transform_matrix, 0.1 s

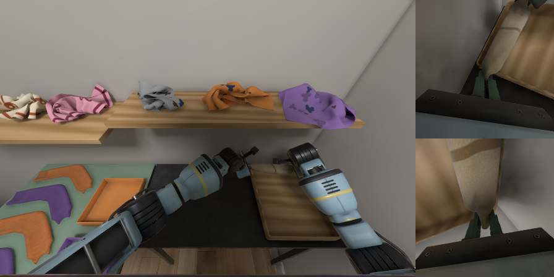R 564 -420 74, 35 -41 -84, 94 14 32, 18. L 573 -191 72, 41 -53 -74, -91 -24 -33, 5. Base. Head 0 42. Camera 166 0 620, 74 0 -67, 0 -100 0
right matrix: 0.011 0.937 0.349 0.564 0.903 0.141 -0.406 -0.420 -0.430 0.319 -0.844 0.074; gripper: 0.018
left matrix: 0.001 -0.914 0.407 0.573 -0.812 -0.238 -0.533 -0.191 0.584 -0.330 -0.742 0.072; gripper: 0.005
base: 0.000 0.000 0.000
head: 0.001 0.733

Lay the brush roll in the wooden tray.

right matrix: 0.011 0.930 0.367 0.566 0.885 0.162 -0.436 -0.440 -0.465 0.330 -0.821 0.072; gripper: 0.013
left matrix: 0.004 -0.906 0.424 0.574 -0.785 -0.265 -0.559 -0.210 0.619 -0.331 -0.712 0.070
